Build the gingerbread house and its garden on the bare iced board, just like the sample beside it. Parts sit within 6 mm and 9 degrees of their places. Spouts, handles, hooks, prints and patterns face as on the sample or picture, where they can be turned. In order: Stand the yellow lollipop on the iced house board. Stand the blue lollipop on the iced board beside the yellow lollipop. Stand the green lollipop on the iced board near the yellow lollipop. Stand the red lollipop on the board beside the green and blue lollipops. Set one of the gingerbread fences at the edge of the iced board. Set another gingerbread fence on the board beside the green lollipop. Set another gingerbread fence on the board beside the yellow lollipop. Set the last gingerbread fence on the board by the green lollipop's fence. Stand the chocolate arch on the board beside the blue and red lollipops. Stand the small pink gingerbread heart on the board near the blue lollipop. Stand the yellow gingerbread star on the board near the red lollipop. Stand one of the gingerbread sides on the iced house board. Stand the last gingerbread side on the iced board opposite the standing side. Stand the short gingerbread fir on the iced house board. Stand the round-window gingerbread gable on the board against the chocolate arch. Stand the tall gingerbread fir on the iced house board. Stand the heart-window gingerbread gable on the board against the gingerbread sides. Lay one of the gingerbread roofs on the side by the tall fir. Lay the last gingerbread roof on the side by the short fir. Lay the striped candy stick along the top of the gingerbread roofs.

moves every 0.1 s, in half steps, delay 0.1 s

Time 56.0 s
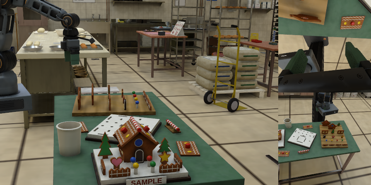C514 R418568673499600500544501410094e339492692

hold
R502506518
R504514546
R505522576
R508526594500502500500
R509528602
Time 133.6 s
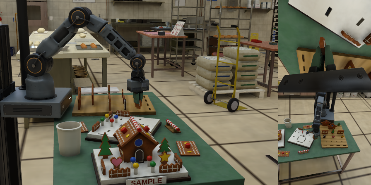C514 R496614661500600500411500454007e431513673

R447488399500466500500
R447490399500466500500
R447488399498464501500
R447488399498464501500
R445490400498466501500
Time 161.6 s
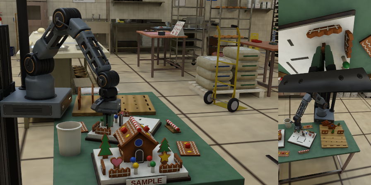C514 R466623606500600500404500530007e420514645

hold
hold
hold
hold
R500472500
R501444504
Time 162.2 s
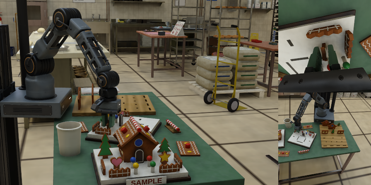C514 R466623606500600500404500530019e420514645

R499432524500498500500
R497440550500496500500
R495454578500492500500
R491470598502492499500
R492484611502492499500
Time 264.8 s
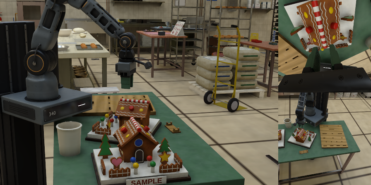C514 R484584621500600500471500404026e417486633

R457468508
R476482504
R492494501
hold
hold
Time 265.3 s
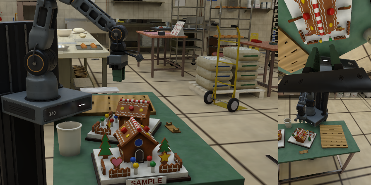C514 R477578622500600500471500404026e406482635

hold
hold
hold
hold
hold
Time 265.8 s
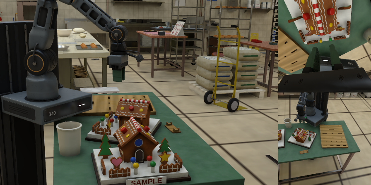C514 R477578622500600500471500404026e406482635

hold
hold
hold
hold
hold
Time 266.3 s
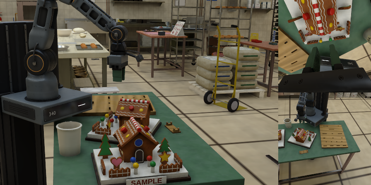C514 R477578622500600500471500404026e406482635

done
